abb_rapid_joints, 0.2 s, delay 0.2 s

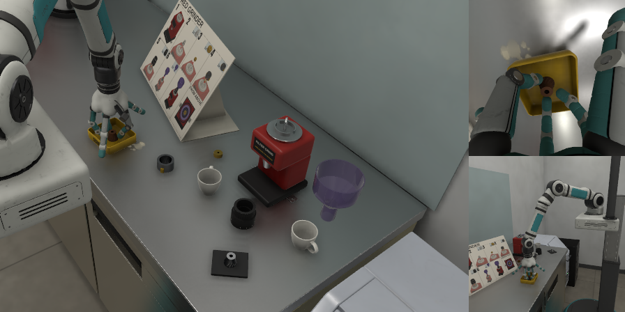R joints -47 69 85 0 26 -75, 439 409 31, 0 0 -100, -52 85 0, 33, tips 0 -25 147, 111 -36 131, 14 20 147, -15 20 147, -111 -36 131. Torso joints 882. Base. Camera -45 -662 975, 50 56 -66, 79 -60 9
MoveAbsJ [-47.0,68.7,85.1,0.5,26.2,-74.8], vmax, fine, tool0;
g_MoveTo 33.3;
Set_thumb [0.0,-24.7,146.6];
Set_index [111.3,-36.0,130.7];
Set_middle [14.4,19.6,146.5];
Set_ring [-14.8,20.2,146.9];
Set_little [-111.1,-36.2,130.8];
Set_torso [881.6];
Set_base [0.0,0.0,0.0];

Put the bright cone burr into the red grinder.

MoveAbsJ [-47.0,66.7,86.7,0.4,26.7,-74.9], vmax, fine, tool0;
g_MoveTo 35.8;
Set_thumb [0.0,-25.7,146.6];
Set_index [113.1,-37.0,128.9];
Set_middle [15.0,19.8,146.4];
Set_ring [-15.8,21.2,146.9];
Set_little [-113.1,-37.2,128.8];
